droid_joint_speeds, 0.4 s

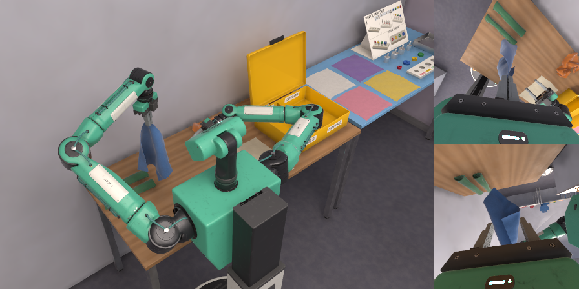R joints 79 71 -86 115 148 -48 -75, 498 -185 245, -1 93 -37, -100 0 1, 60. L joints 118 19 -84 89 117 -104 -77, 527 23 454, 0 0 -100, 48 -88 0, 2. Torso joints 619. Base. Camera -689 591 1519, 59 -44 -67, -61 -79 -1

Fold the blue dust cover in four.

[-0.05, -0.07, 0.02, 0.02, 0.04, 0.10, -0.03, 0.45, 0.01, 0.01, -0.02, -0.01, 0.01, 0.01, -0.57, 1.00, -0.002, 0.000, 0.000, 0.000]
